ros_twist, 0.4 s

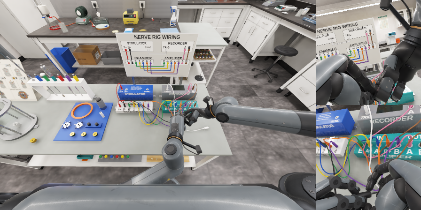R 424 -147 129, -40 70 -59, 84 2 -54, 12, tips 17 26 107, 26 64 109, 6 44 74, -13 40 66. L 415 -137 153, 52 -44 -73, -85 -17 -51, 0, tips 14 -42 121, 24 -48 123, 6 -62 124, -14 -43 56. Base. Head 0 52. Camera 125 0 661, 62 0 -79, 0 -100 0

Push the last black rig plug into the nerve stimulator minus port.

right_twist: {linear: {x: 0.035, y: -0.064, z: 0.054}, angular: {x: 0.00, y: 0.00, z: 0.00}}
right_gripper: {position: 0.012}
right_thumb: {thumb_x: -0.002, thumb_y: 0.008, thumb_z: -0.001}
right_index: {index_x: 0.000, index_y: 0.000, index_z: 0.000}
right_middle: {middle_x: 0.000, middle_y: 0.000, middle_z: 0.000}
right_ring: {ring_x: 0.000, ring_y: 0.000, ring_z: 0.000}
left_twist: {linear: {x: 0.000, y: 0.000, z: 0.000}, angular: {x: 0.00, y: 0.00, z: 0.00}}
left_gripper: {position: 0.000}
left_thumb: {thumb_x: -0.002, thumb_y: 0.007, thumb_z: 0.005}
left_index: {index_x: 0.000, index_y: -0.002, index_z: 0.003}
left_middle: {middle_x: 0.000, middle_y: -0.003, middle_z: 0.002}
left_ring: {ring_x: 0.000, ring_y: 0.000, ring_z: 0.000}
cmd_vel: {linear: {x: 0.000, y: 0.000}, angular: {z: 0.000}}
head: {pan: 0.00, tilt: 0.00}
